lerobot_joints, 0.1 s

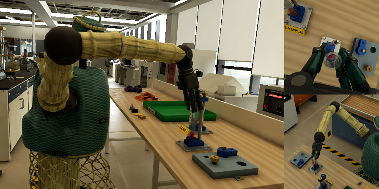R joints 128 34 72 107 113 69 23, 707 -5 1010, 24 24 -94, 71 -71 1, 31. Torso joints 417. Base. Camera 980 -999 1216, -47 87 -16, 87 48 5
{"j1.pos": 128.4, "j2.pos": 34.4, "j3.pos": 72.2, "j4.pos": 106.5, "j5.pos": 113.4, "j6.pos": 68.5, "j7.pos": 22.9, "grip.pos": 28, "t1.pos": 416.8, "forward.pos": 0.0, "left.pos": 0.0, "turn_left.pos": 0.0}

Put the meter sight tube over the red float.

{"j1.pos": 128.0, "j2.pos": 34.5, "j3.pos": 71.7, "j4.pos": 107.1, "j5.pos": 112.7, "j6.pos": 67.8, "j7.pos": 23.2, "grip.pos": 0, "t1.pos": 416.8, "forward.pos": 0.1, "left.pos": 0.0, "turn_left.pos": 0.0}
